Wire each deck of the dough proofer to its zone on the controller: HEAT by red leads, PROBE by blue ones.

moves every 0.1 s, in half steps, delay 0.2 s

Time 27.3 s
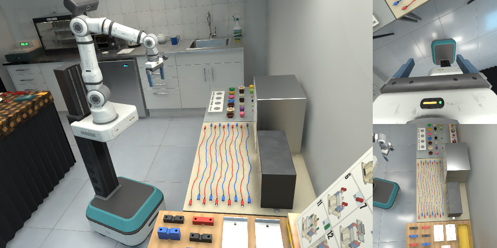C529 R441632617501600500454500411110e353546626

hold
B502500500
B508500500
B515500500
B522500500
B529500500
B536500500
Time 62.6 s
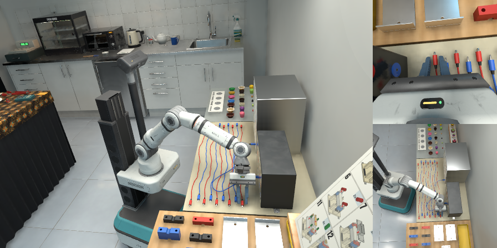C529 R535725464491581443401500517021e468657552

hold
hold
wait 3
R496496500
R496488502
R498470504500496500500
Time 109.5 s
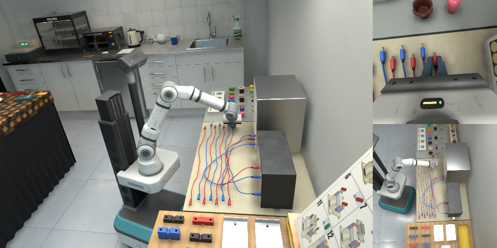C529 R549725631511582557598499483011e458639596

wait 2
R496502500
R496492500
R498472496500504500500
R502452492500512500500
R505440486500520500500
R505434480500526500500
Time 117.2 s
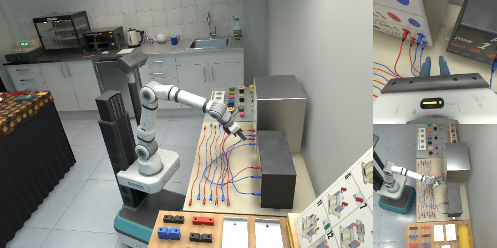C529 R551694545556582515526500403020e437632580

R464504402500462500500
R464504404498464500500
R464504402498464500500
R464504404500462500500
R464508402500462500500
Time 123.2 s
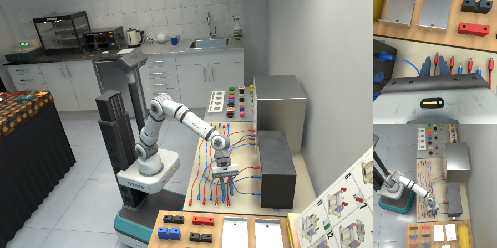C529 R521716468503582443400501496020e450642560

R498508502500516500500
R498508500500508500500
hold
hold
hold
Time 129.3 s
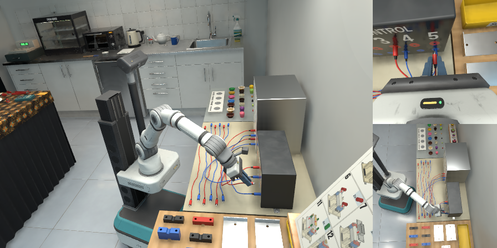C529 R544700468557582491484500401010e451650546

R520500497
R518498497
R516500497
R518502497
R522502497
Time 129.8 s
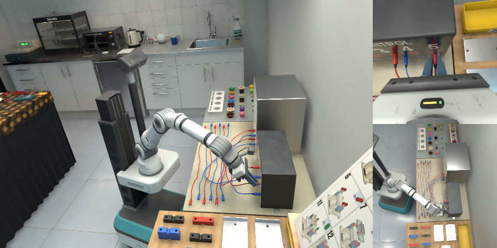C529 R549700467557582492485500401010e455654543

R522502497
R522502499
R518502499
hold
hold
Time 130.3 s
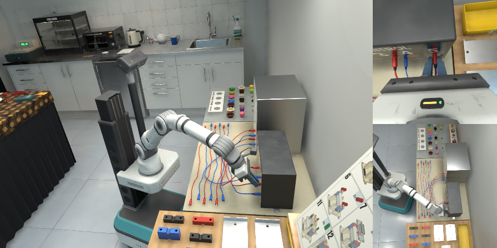C529 R551700467556582492485501401010e457656541

R506500500
R498500502
R496500502
hold
R496498502
hold
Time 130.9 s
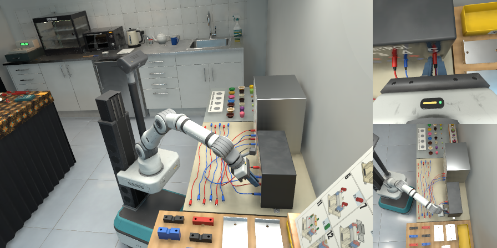C529 R551700467558581491484500401010e456655542

R496498502500500502510
hold
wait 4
R494494502
R486486503
R474474505500502498500
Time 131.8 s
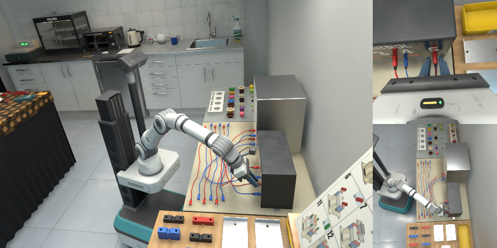C529 R551700467557581491484500401020e456655542

R466468505500506500500
R462470506500516500500
R464478509500524500500
R468486509500532500500
R470496507500536502500
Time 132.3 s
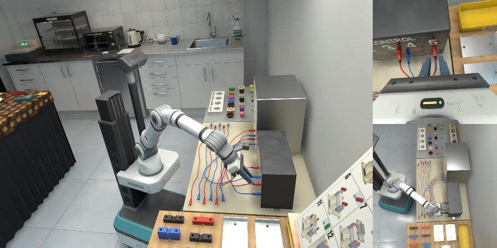C529 R544694468557581488479500402020e451649547

R472502509500538502500
R472506509500540500500
R472510509500540500500
R472514507500538502500
R472514509500538502500
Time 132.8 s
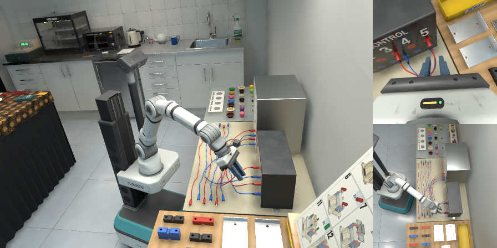C529 R536693470550581470449500414020e444641557

R472514509500540502500
R472514509500540500500
R472516509500540500500
R472518509500540500500
R472518507500540500500
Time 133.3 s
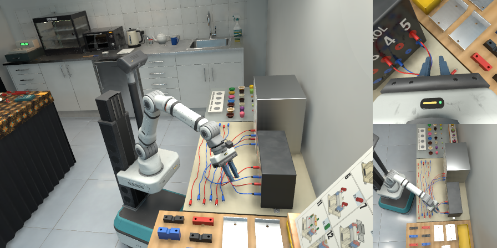C529 R528696473536581455422500438020e441637564

R474526507502540500500
R476532507502540502500
R480540507500540502500
R482544507500538500500
R482546505500538500500
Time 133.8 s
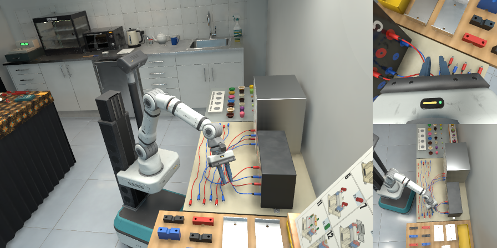C529 R521703475518582445405500470020e442637567

R482544505500538500500
R486542505500534500500
R488534504500526500500
R492524504500516500500
R496514502
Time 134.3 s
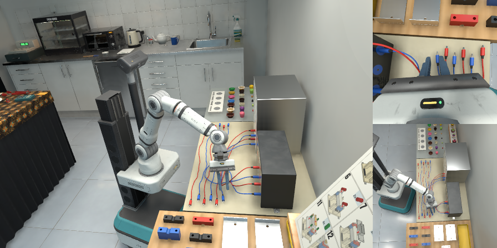C529 R517714476499582442400500503020e448639565

R498504502500502500500
R500502500
hold
hold
hold
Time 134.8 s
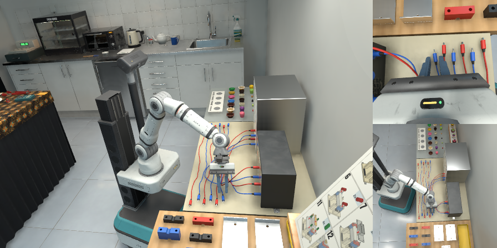C529 R516718477494582443401500511020e450640564

R498504496500498500500
R498508492500494500497
R496516488500492500500
R496520488500490500500
R496522492
R498520498
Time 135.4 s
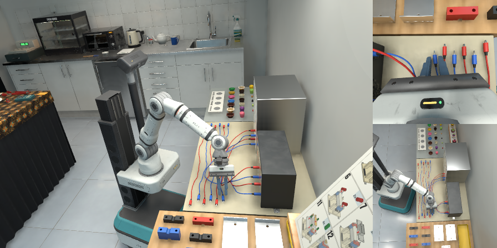C529 R515721475497582442400500506017e449640563

R500516500
R500510500
R500504500
hold
hold
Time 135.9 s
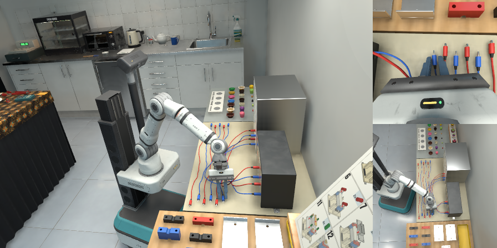C529 R515725474498582442400500504017e450641562

R500502500502500500483
hold
hold
hold
hold
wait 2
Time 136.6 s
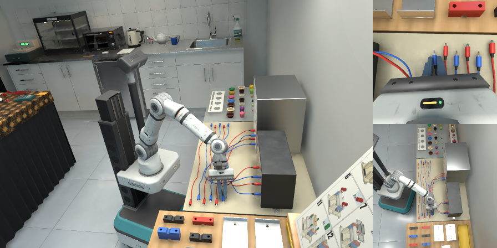C529 R515725474498582443400501504010e450641562

hold
R498494500
R500484500
R502464504500494500500
R506446510500488500500
R511430516500480500500
R519420523500472500500
R521420531500466500500
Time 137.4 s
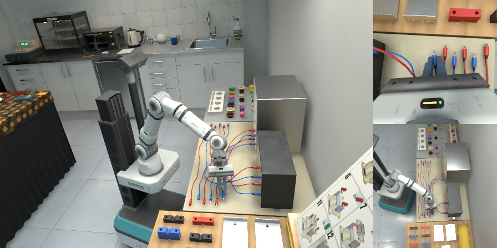C529 R516718475500582443400500500010e448639564

R525428535500462500500
R528446541500462500500
R532464545500462498500
R534480549500462498500
R534490551500462500500
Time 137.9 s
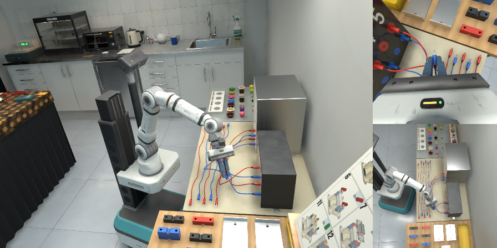C529 R521699483517582445405500470010e440634572

R534494553500460500500
R536496553502460500500
R536496553502462500500
R536498553500462500500
R534500553500462498500
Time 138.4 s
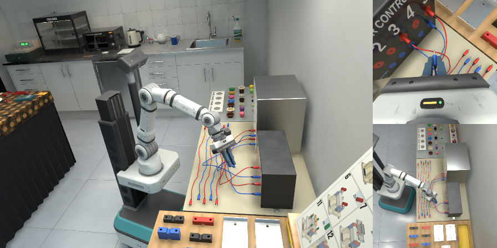C529 R531696497535582455421500438010e435632577

R534504553500462498500
R534512551500460500500
R532520551500460500500
R530534549502462500500
R528546545502462500500
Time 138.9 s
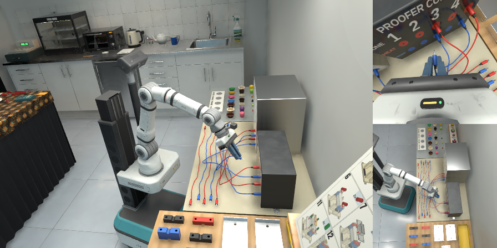C529 R540697511549582469447500415010e435632579

R527556537500464500500
R525558529500468500500
R525546519500478500500
R524532509500486500500
R518516505
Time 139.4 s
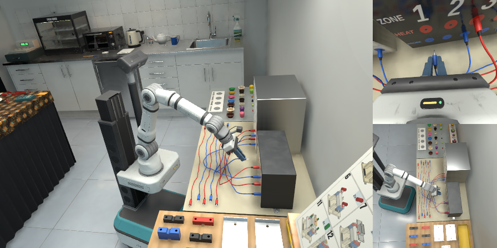C529 R548709522556582487478500403010e439633576

R512506500
hold
hold
hold
R506500498
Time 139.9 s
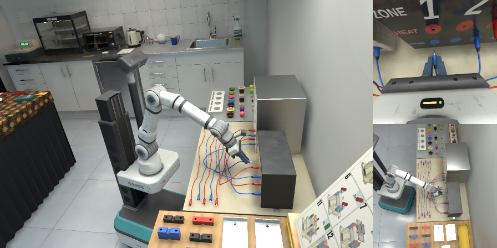C529 R552714523557582491484500401010e444635574

R512500494
R518500493
R522500493
R522500495
R520500497
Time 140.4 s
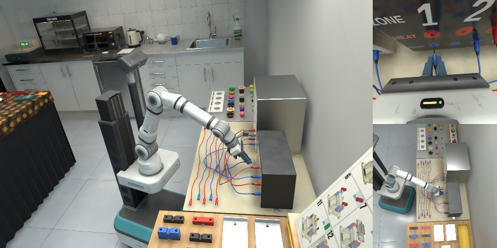C529 R555714522557582491484500401010e446636573

R518498497500500500500
R518500497
R520500497
R520502495
R522502495
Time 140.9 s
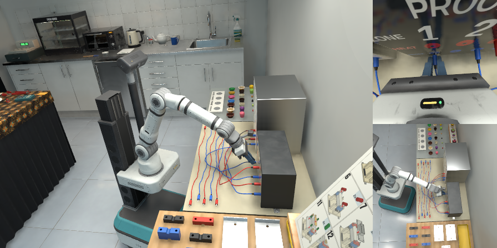C529 R559714521556583491484500401010e450638571

R522502495
R520502497
R516502497
hold
hold
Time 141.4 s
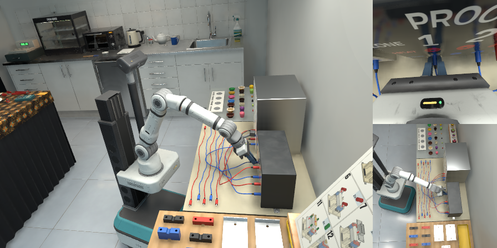C529 R561714521555583491484500401010e452639571

R506500498
R498498500
R496498500
hold
hold
R496498500500500500511
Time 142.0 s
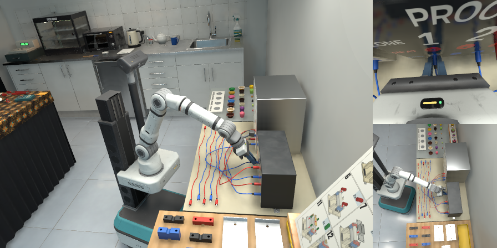C529 R561714521556582491484500401010e451639571

hold
hold
hold
hold
hold
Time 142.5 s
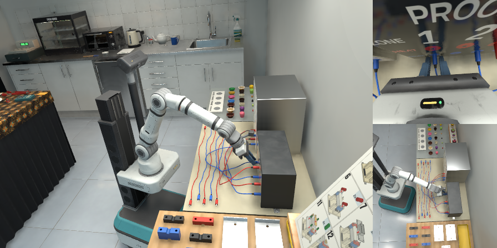C529 R560714521556582491484500401021e450638571

R494494502
R486486503
R476474511500496500500
R469464523500492500500
R468460545500484500500
R475458567500476500500
R483460585500468500500
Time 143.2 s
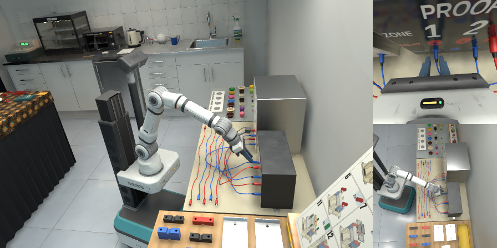C529 R556709523557582492487500401021e445636574

R488460596500464500500
R490462600502462500500
R492466602502460500500
R492476602500460500500
R490486604500460500500
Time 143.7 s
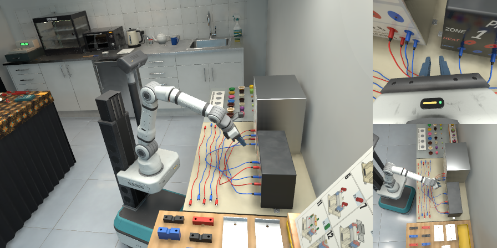C529 R551699546557582508515500401021e436632581

R490500604502462500500
R490508604502462500500
R490514604500460500500
R490518604500460500500
R488524602502460500500
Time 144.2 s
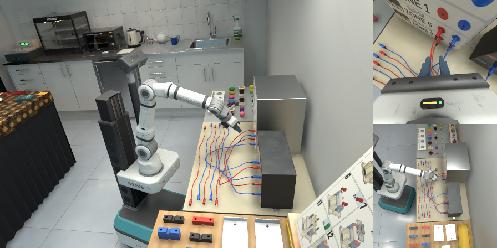C529 R549696573550582528549500413021e433630587

R488528602502460500500
R490534600500462500500
R490536600500462500500
R488538600502460500500
R488538600502460500500
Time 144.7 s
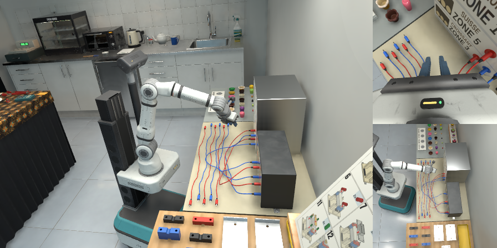C529 R546703601537582543577499436021e436631590

R490538598500462500500
R488538594500464500500
R489534582502468500500
R491530564502474500500
R496520538500484500500
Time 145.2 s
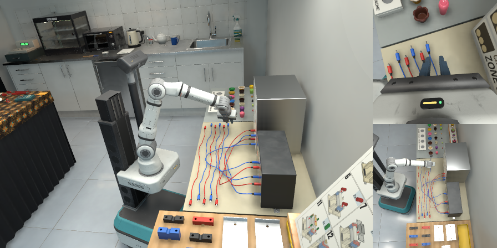C529 R543713627520582553594499466021e444633595

R499512518500492500500
R498504506
hold
hold
hold
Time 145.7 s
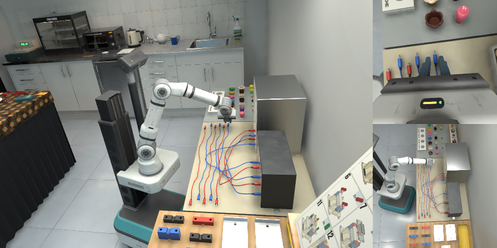C529 R542718636512582556598500480021e449635597

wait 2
R502504502
R504510506
R504518508
R502520508
R502520506
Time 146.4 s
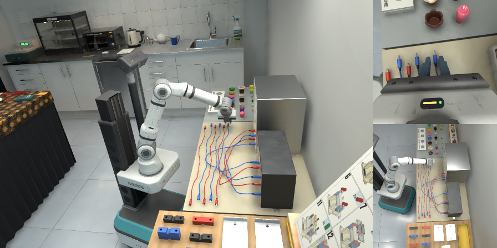C529 R542719637512582556598500479021e450635597

R502520502
R500516500
R498510500
hold
hold
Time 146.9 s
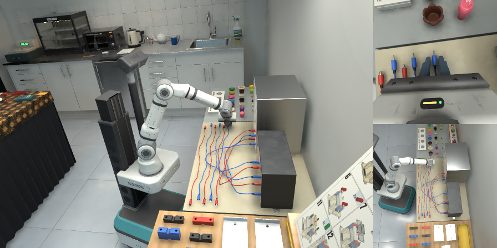C529 R543725638512582556598500479021e452636598

R500502500500500500479
hold
hold
hold
hold
hold
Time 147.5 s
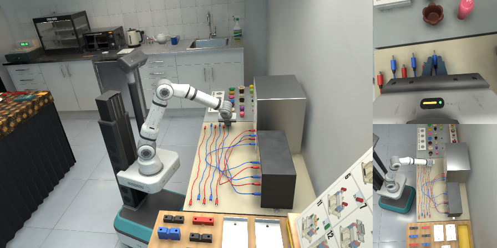C529 R543725638513582556598499479011e452636598

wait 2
R498496502
R500488500
R500474492500504500500
R503464482500510500500
R505462470500520500500
R510464458500526500500
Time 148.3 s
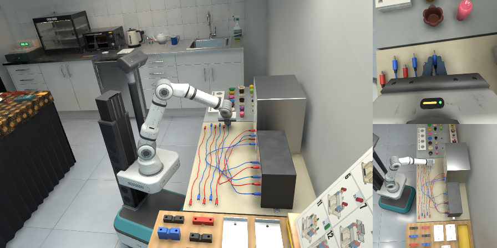C529 R543722637513582556598500478010e451636598

R510468446500532500500
R510470442500536500500
R512472440500538500500
R512472440498538500500
R511472438498536500500
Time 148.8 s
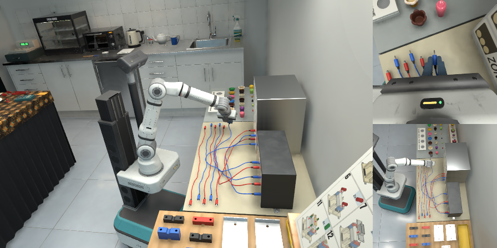C529 R545713626526582551589500455010e442633595

R511472438500536500500
R512472440500538500500
R512472440500538500500
R510472440500536500500
R511474438500536500500
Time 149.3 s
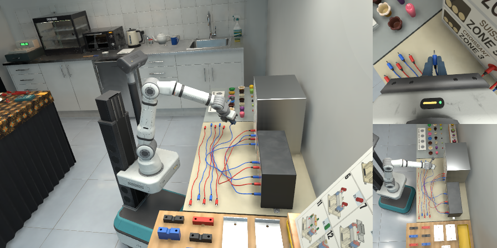C529 R548706610542582540569500427010e435630593

R511472438498538500500
R511470438498538500500
R511472438500538500500
R511474438500536500500
R509472438500536500500
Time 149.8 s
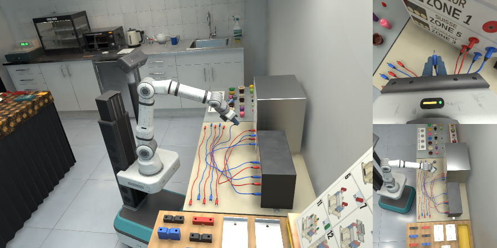C529 R551698593553582523540500408010e430629592

R511472438498538500500
R511472438498538500500
R511474438500536500500
R512476442500534500500
R514480453500530500500
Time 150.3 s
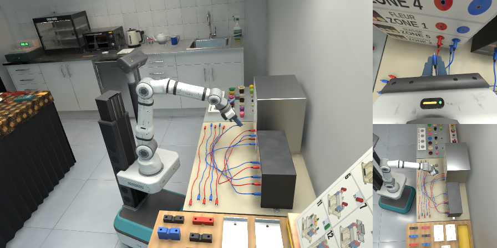C529 R553691577558582504507500400010e429629591

R517488467500520502500
R519494477500512500500
R516498489
R510500496
hold
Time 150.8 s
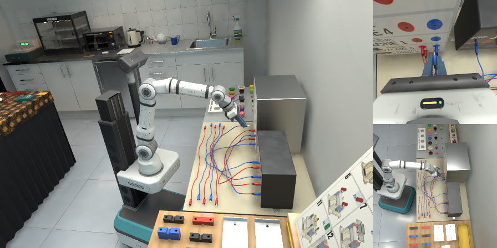C529 R557687566557582492485500401010e433630590

R502500500
hold
hold
R506500498
R512500494500502502500
R520502493
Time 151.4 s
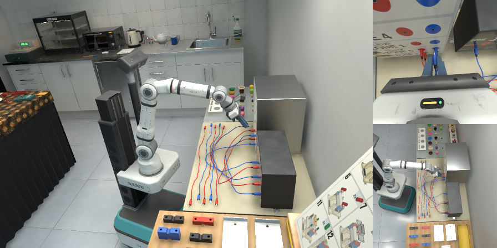C529 R559687565557582491484500401010e435630589

R522500493500502500500
R522500495
R520498497
R518502497
R518500497
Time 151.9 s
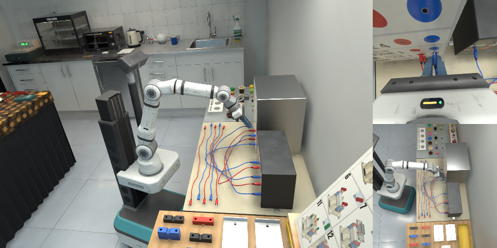C529 R564687564557582490483500401010e440632588

R520500497
R522502497
R524502497
R524504495
R518504497
